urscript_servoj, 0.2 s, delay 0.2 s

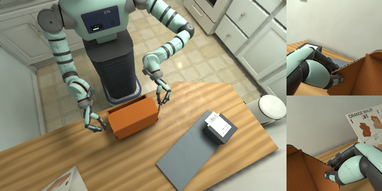R joints 35 14 -4 110 25 -82 107, 622 -170 1029, 63 58 -52, 70 -71 7, 0, tips 15 33 104, 22 44 106, 4 43 104. L joints 64 50 -58 112 36 -91 172, 610 117 1029, 67 -53 -53, -65 -76 -7, 0, tips 14 -34 104, 19 -45 106, 4 -44 105. Torso joints 251. Base. Camera 792 -49 1662, -36 15 -92, 38 93 0
servoj([0.6164, 0.2451, -0.0751, 1.9201, 0.4284, -1.4265, 1.8667]) # right
rq_move(255) # right
set_thumb([0.015, 0.033, 0.104]) # right
set_index([0.022, 0.044, 0.106]) # right
set_middle([0.004, 0.043, 0.104]) # right
servoj([1.1199, 0.8684, -1.0145, 1.9547, 0.6230, -1.5919, 3.0084]) # left
rq_move(255) # left
set_thumb([0.014, -0.034, 0.104]) # left
set_index([0.019, -0.045, 0.106]) # left
set_middle([0.004, -0.044, 0.105]) # left
set_torso([0.251])
set_base([0.000, 0.000, 0.0000])

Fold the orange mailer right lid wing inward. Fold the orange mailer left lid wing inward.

servoj([0.5526, 0.2153, -0.2884, 1.9893, 0.0644, -1.4480, 2.1254]) # right
set_thumb([0.015, 0.050, 0.097]) # right
set_index([0.016, 0.031, 0.101]) # right
set_middle([0.004, 0.041, 0.103]) # right
servoj([0.9431, 0.5620, -0.8842, 1.9435, 0.3935, -1.9447, 3.0169]) # left
rq_move(254) # left
set_thumb([0.015, -0.050, 0.098]) # left
set_index([0.017, -0.033, 0.101]) # left
set_middle([0.004, -0.038, 0.102]) # left
set_base([0.000, 0.000, 0.0001])
